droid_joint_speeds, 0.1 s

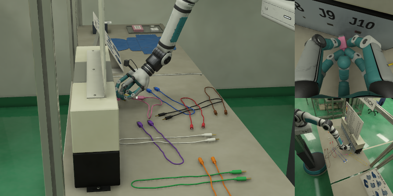R joints 36 88 68 105 38 -5, 693 -266 48, 72 22 -65, -34 -71 -61, 20, tips 0 -24 146, 23 -8 147, 7 5 143, 13 -17 93, -6 -2 140. Torso joints 970. Base. Camera 830 1535 716, -13 -93 -35, -99 14 0

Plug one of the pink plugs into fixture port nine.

[0.01, -0.10, 0.11, 0.00, 0.01, -0.02, 0.89, 0.000, 0.000, 0.000, 0.000, 0.000, 0.000, 0.000, 0.000, 0.000, 0.000, 0.000, 0.000, 0.000, 0.000, 0.000, 0.000, 0.000, 0.000, 0.00]
